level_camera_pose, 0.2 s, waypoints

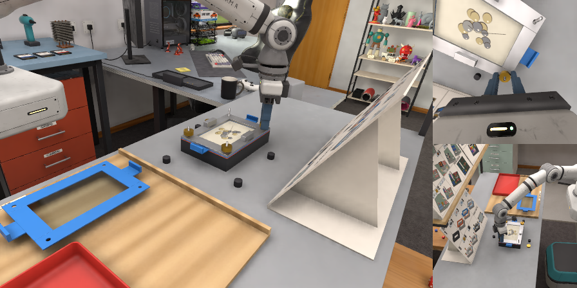R 146 309 709, 0 100 0, 9 0 100, 26. Base. Camera 369, 3 47 88, 100 -6 0
R537577427500600500509500600026 B500500500

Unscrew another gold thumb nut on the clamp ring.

R536577427500600500510500600037
